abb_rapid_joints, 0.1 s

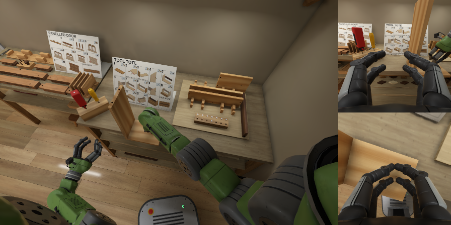R joints -30 3 60 10 8 -68 143, 553 30 838, 31 -1 -95, 0 -100 0, 0, tips 18 -6 146, 18 7 146, -18 10 146, -18 -10 146. L joints 58 -29 48 43 123 -95 0, 456 331 939, 94 -35 -2, -35 -94 1, 40, tips 19 28 146, 18 -28 147, -18 -28 146, -18 28 147. Torso joints 829. Base. Camera 103 -8 1663, 55 -8 -83, -13 -99 0
T_ROB_R: MoveAbsJ [-30.0,3.0,59.5,10.4,7.8,-67.8,143.4], vmax, fine, tool0;
T_ROB_R: g_MoveTo 0.0;
T_ROB_R: Set_thumb [18.5,-6.0,146.2];
T_ROB_R: Set_index [18.4,7.1,145.8];
T_ROB_R: Set_middle [-18.4,10.0,146.0];
T_ROB_R: Set_ring [-18.4,-10.2,146.0];
T_ROB_L: MoveAbsJ [57.8,-28.7,47.8,42.9,123.1,-94.7,0.5], vmax, fine, tool0;
T_ROB_L: g_MoveTo 39.7;
T_ROB_L: Set_thumb [18.7,27.8,146.4];
T_ROB_L: Set_index [18.4,-28.0,146.8];
T_ROB_L: Set_middle [-18.4,-28.4,146.5];
T_ROB_L: Set_ring [-18.4,27.8,146.8];
Set_torso [828.8];
Set_base [0.0,0.0,0.0];

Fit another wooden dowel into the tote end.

T_ROB_R: MoveAbsJ [-29.4,1.6,60.7,10.9,9.1,-67.3,142.2], vmax, fine, tool0;
T_ROB_R: g_MoveTo 0.2;
T_ROB_R: Set_thumb [18.5,-3.9,145.2];
T_ROB_R: Set_index [18.4,3.7,144.3];
T_ROB_R: Set_middle [-18.4,5.4,144.2];
T_ROB_R: Set_ring [-18.4,-5.5,144.2];
T_ROB_L: g_MoveTo 40.3;
T_ROB_L: Set_thumb [19.0,28.4,146.9];
T_ROB_L: Set_index [18.4,-27.8,146.9];
T_ROB_L: Set_middle [-18.4,-28.3,146.5];
